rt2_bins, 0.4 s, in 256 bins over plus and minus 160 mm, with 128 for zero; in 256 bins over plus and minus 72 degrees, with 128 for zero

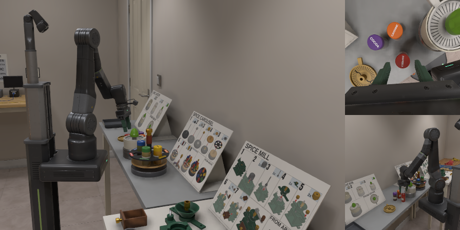R 268 233 122, 20 -6 -98, -23 -97 1, 56. Camera 474 -1651 641, 3 97 -22, 100 -3 2

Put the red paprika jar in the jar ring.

0 128 128 125 128 128 129 125
